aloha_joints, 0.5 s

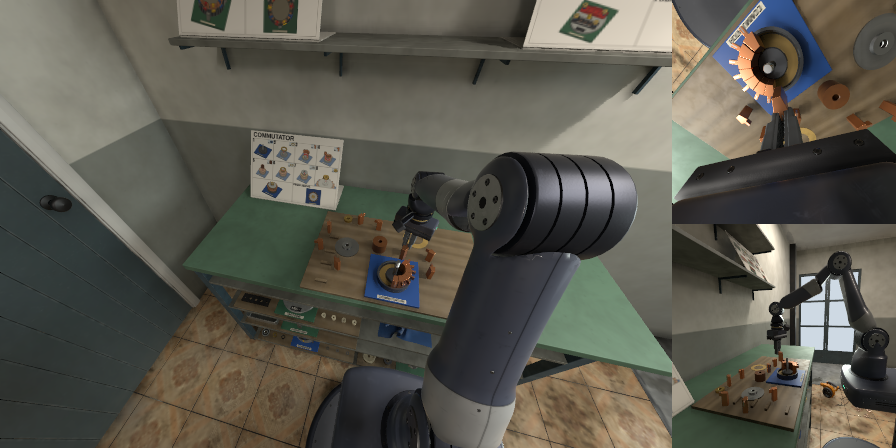R joints -6 31 87 0 62 29, 504 47 139, 0 0 -100, 38 92 0, 5. Torso joints 513. Base. Camera 20 171 690, 68 15 -72, 22 -98 0
[-0.104, 0.542, 1.514, 0.000, 1.082, 0.499, 0.05, 0.513, 0.000, 0.000, 0.000]

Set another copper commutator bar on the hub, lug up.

[-0.103, 0.579, 1.545, 0.000, 1.014, 0.498, 0.00, 0.513, 0.000, 0.000, 0.000]
